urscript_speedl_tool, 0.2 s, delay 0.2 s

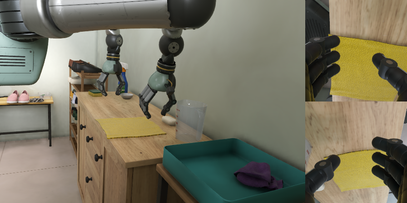R 25 219 825, -13 97 21, -94 -6 -35, 44, tips 0 -32 144, 23 30 146, 0 30 147, -23 30 146. L -179 224 1135, -3 100 -2, 90 3 44, 45, tips 0 32 145, 23 -30 146, 0 -30 147, -23 -30 147. Base. Camera 353, 2 22 98, 100 -7 0

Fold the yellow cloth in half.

speedl(in_tool([-0.201, 0.042, 0.112, 0.06, 0.36, -0.07]), a=5) # right
rq_move(167) # right
set_thumb([0.000, 0.000, 0.000]) # right
set_index([0.000, 0.000, 0.000]) # right
set_middle([0.000, 0.000, 0.000]) # right
set_ring([0.000, 0.000, 0.000]) # right
speedl(in_tool([-0.084, 0.052, 0.062, 0.02, 0.01, 0.08]), a=5) # left
rq_move(164) # left
set_thumb([0.000, 0.000, 0.000]) # left
set_index([0.000, 0.000, 0.000]) # left
set_middle([0.000, 0.000, 0.000]) # left
set_ring([0.000, 0.000, 0.000]) # left
set_base([0.000, 0.000, 0.00])
